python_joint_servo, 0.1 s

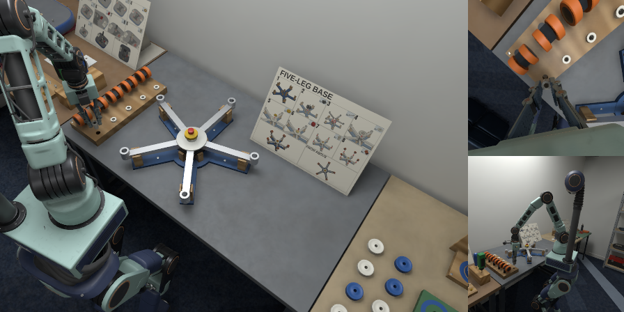R joints -44 25 -10 122 8 33 -22, 357 237 102, 1 1 -100, 78 -63 0, 20. Torso joints 332. Base. Camera -228 -565 1091, 55 23 -80, 43 -90 4
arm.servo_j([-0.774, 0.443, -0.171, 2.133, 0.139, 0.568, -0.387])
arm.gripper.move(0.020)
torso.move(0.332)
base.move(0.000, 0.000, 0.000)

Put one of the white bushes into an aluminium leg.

arm.servo_j([-0.741, 0.333, -0.190, 2.208, 0.112, 0.603, -0.420])
arm.gripper.move(0.000)
